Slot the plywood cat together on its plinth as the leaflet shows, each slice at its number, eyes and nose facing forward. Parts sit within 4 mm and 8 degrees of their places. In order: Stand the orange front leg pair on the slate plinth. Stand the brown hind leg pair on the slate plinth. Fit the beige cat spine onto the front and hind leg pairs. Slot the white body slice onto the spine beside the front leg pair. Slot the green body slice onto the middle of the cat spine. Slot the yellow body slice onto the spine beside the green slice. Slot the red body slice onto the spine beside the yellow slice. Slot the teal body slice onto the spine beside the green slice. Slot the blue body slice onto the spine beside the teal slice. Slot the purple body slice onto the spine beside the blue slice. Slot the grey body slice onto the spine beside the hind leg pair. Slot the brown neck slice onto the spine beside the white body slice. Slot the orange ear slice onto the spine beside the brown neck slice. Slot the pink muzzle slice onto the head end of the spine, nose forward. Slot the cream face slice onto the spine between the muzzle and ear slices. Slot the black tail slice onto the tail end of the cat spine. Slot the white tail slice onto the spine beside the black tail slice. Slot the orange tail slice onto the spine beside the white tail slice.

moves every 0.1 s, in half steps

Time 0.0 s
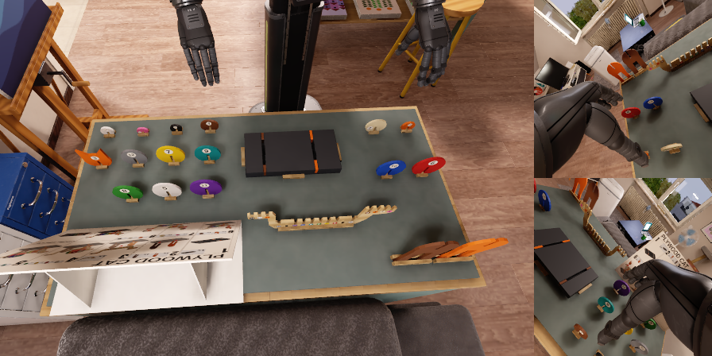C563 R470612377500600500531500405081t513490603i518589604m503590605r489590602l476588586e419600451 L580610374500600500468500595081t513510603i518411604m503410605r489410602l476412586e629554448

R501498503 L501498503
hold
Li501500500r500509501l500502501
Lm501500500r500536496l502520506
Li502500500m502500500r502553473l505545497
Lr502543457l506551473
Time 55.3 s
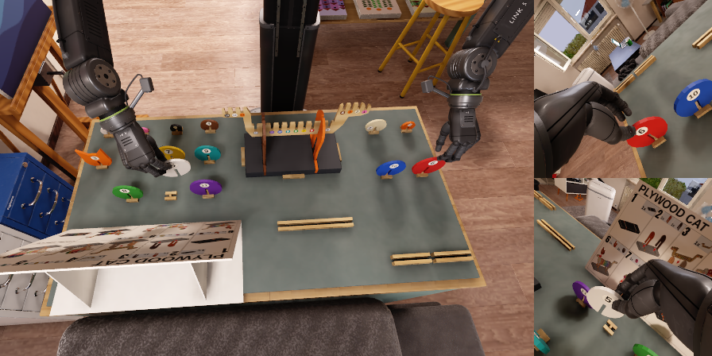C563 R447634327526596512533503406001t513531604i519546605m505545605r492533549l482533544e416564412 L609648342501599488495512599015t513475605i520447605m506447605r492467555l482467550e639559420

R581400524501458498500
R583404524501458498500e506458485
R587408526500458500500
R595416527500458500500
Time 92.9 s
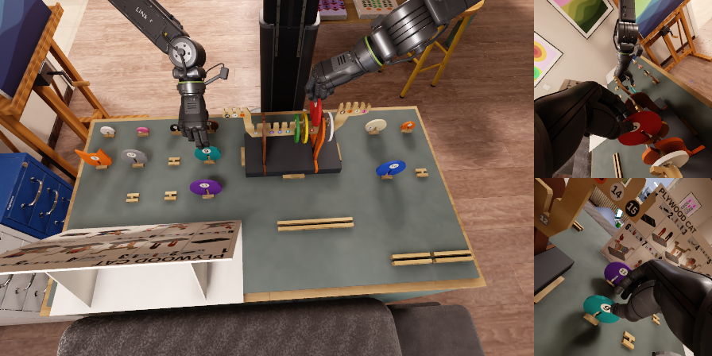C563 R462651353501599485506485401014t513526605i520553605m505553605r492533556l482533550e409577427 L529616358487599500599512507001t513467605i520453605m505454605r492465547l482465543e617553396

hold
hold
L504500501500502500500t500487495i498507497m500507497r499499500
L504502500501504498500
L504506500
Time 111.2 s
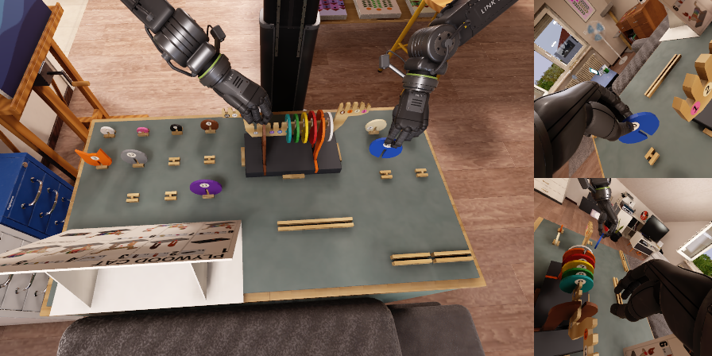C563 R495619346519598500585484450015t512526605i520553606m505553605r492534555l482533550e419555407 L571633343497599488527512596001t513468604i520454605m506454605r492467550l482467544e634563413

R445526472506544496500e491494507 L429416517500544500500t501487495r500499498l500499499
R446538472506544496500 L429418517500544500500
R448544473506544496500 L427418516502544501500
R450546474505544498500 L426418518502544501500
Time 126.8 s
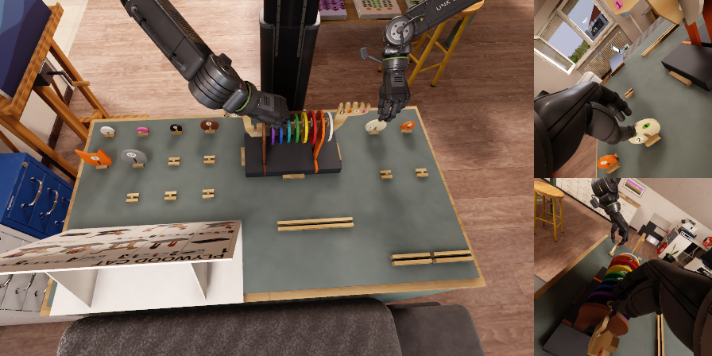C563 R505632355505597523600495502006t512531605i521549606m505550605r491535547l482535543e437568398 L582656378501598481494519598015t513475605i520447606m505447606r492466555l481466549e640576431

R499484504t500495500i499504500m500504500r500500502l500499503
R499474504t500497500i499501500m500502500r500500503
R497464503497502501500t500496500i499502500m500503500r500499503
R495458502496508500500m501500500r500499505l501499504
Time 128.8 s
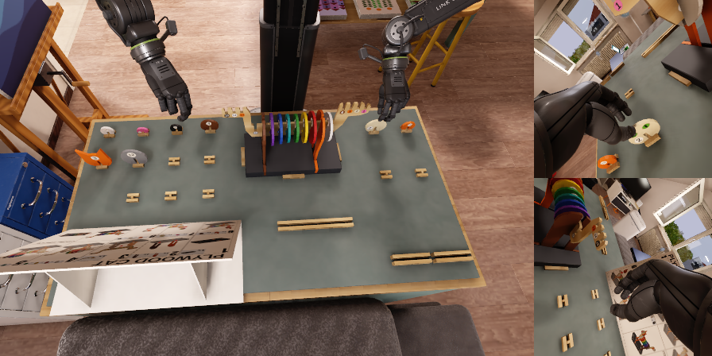C563 R451625352490598481567492426015t512525605i520553606m506553605r492534555l482533550e400553433 L582655378501598481494519598015t513475605i520447606m505447606r492466555l481466549e640576431

R425558500480538507500
R425558500480538507500
R423560499479538509500
R423560498479540509500
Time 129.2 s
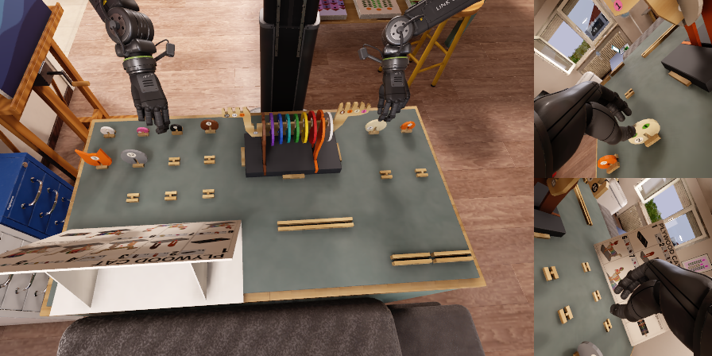C563 R437636352480594473549485414015t512525605i520553606m506553605r492534555l482533550e399561439 L582655378501598481494519598015t513475605i520447606m505447606r492466555l481466549e640576431

R423560498479540509500
R426558496482538508500
R432552497482534508500
R442546499484530507500
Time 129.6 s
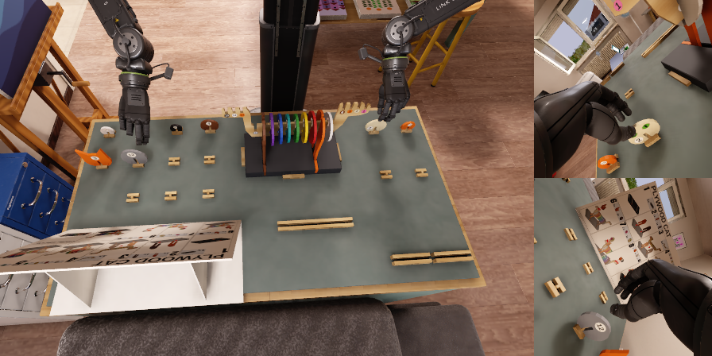C563 R423646351469590468529477407015t512525605i520553606m506553605r492534555l482533550e400569441 L582655378501598481494519598015t513475605i520447606m505447606r492466555l481466549e640576431

R457534500487524506500
R470524501492518503500
R485512500495510502500
R493504501
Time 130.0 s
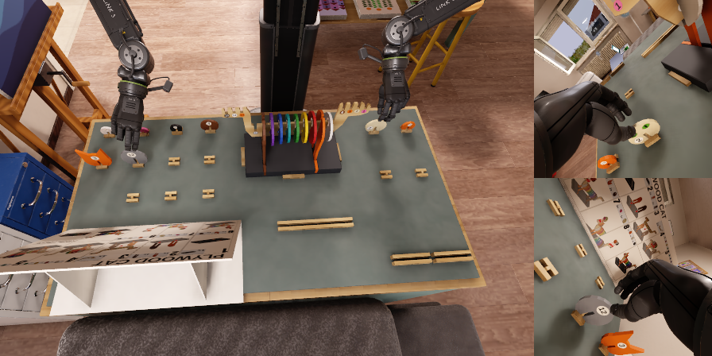C563 R417651351464587467518472406015t512525605i520553606m506553605r492534555l482533550e402574441 L582655378501598481494519598015t513475605i520447606m505447606r492466555l481466549e640576431

hold
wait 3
R502498501
R504500501
hold
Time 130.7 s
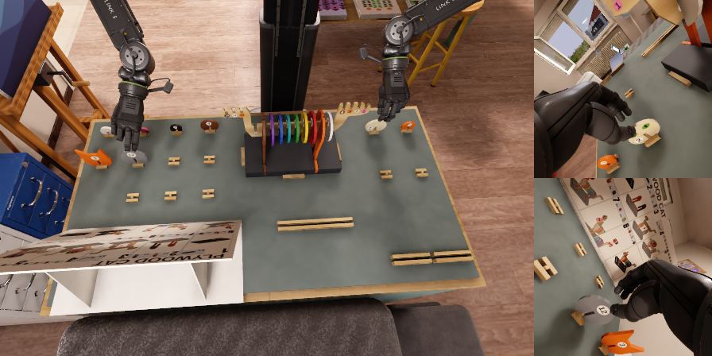C563 R417652351463587467517472406015t512525605i520553606m506553605r492534555l482533550e402574441 L582656378501598481494519598015t513475605i520447606m505447606r492466555l481466549e640576431

hold
hold
R500504500e503502493
R501512498e505504487
R500520496
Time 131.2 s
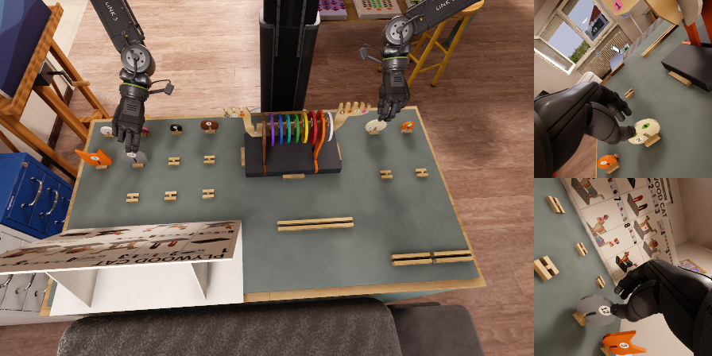C563 R417653350463587467518472406015t512525605i520553606m506553605r492534555l482533550e402575440 L582656378501598481494519598015t513475605i520447606m505447606r492466555l481466549e640576431

R501526498t500505500i500495500m499497500
R500524500t500507500i500493500m499495500
R501520503t500507499i500493499m500495500
R499514502t500507499i500492499m500495500
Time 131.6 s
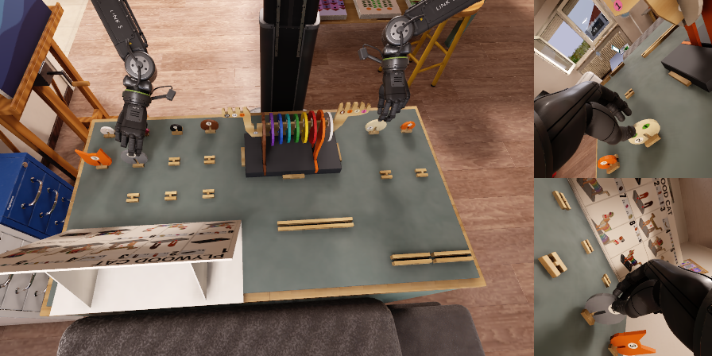C563 R417658350463587467518472406004t512531605i520547606m505548606r492534555l482533550e404577439 L582655378501598481494519598015t513475605i520447606m505447606r492466555l481466549e640576431

Rt500501500i500498500m500495500
R502504501t501504499i499497499m500498499
Rt502510496i498495497m500497497r500500499l500500499
R499502502t503515494i498493496m500495496r500500498l501500498
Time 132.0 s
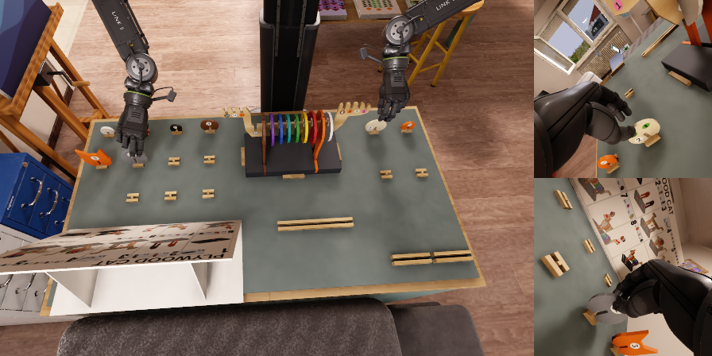C563 R417659350463587467518472406002t512532604i520546606m506547605r492534554l482533549e404578439 L582656378501598481494519598015t513475605i520447606m505447606r492466555l481466549e640576431

R499498502i498492497
R499486502m499494497r500500498l501500498
R502472501499498502500r500500498l500500498
R509452504499490502500r500500498l500500498
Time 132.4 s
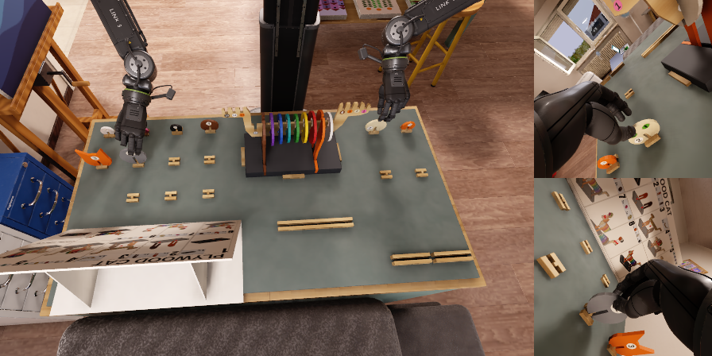C563 R417656350463587467518472406002t512533604i520546606m505547605r492534552l482533547e404577439 L582656378501598481494519598015t513475605i520447606m505447606r492466555l481466549e640576431

R519434506501482503500
R536418508502474501500r500500498l500500498
R550404509501468503500
R563398510501462503500
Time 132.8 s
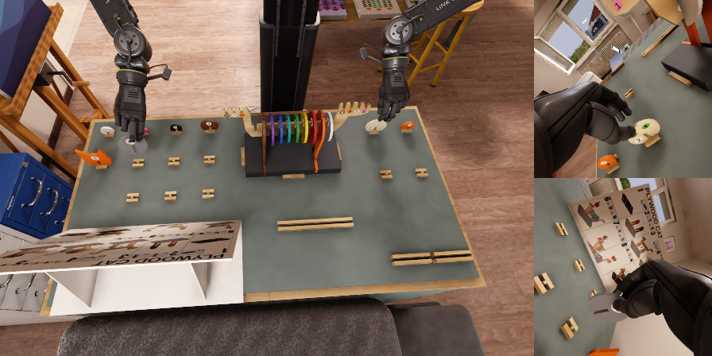C563 R424641350468586462534473410002t512533604i520546606m505547605r492534550l482533545e399569443 L582655378501598481494519598015t513475605i520447606m505447606r492466555l481466549e640576431

R569394510503460503500r500501498l500501499
R571394511503460503500
R573394512504460501500
R575396511502460501500
